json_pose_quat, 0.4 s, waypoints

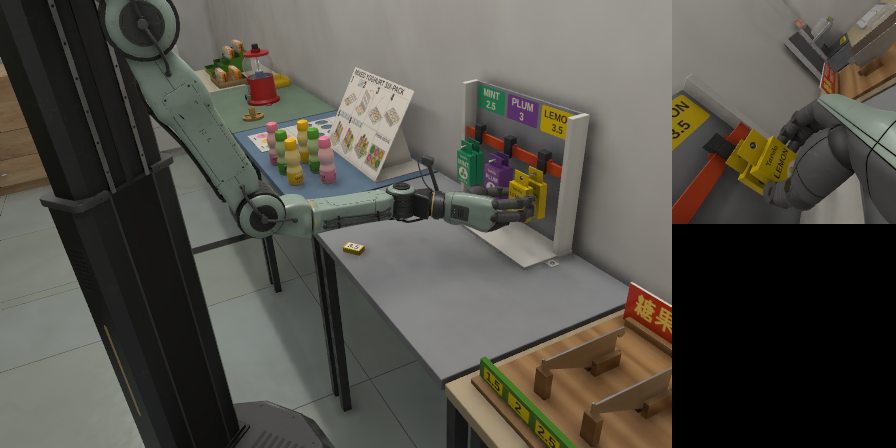R 609 466 145, 63 77 -10, 78 -63 0, 51, tips 19 20 149, 31 89 150, 8 90 150, -13 51 67. Base. Camera 807 -652 715, -45 75 -48, 88 47 -10
{"arm": {"position": [0.609, 0.466, 0.145], "rotation": [0.288, -0.671, -0.318, -0.605], "gripper": 0.051, "thumb": [0.019, 0.020, 0.149], "index": [0.031, 0.089, 0.150], "middle": [0.008, 0.090, 0.150], "ring": [-0.013, 0.051, 0.067]}, "base": [0.000, 0.000, 0.000]}

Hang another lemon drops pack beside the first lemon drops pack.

{"arm": {"position": [0.619, 0.480, 0.144], "rotation": [0.288, -0.671, -0.318, -0.604], "gripper": 0.036, "thumb": [0.020, 0.029, 0.148], "index": [0.030, 0.084, 0.149], "middle": [0.008, 0.084, 0.149], "ring": [-0.013, 0.051, 0.068]}}
